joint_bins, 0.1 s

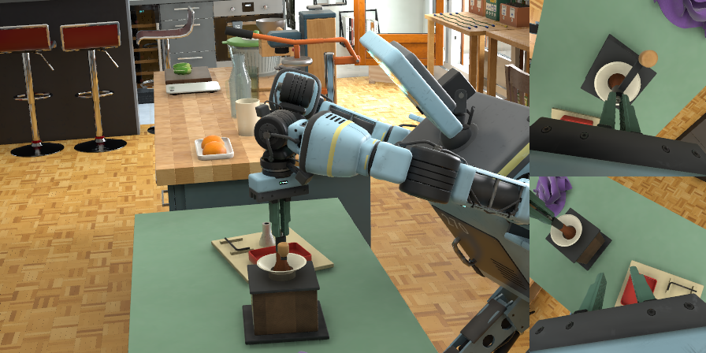R joints 150 43 -81 107 97 -85 -144, 541 -146 1034, 42 25 -87, 52 -86 1, 40. L joints 150 7 -96 55 111 -102 -40, 615 62 993, 0 0 -100, 100 2 0, 8. Torso joints 262. Base. Camera 1257 1610 1626, -35 -89 -30, -92 38 -4

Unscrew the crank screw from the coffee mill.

128 128 128 128 128 128 128 94 133 126 118 126 137 132 171 0 128 128 128 128
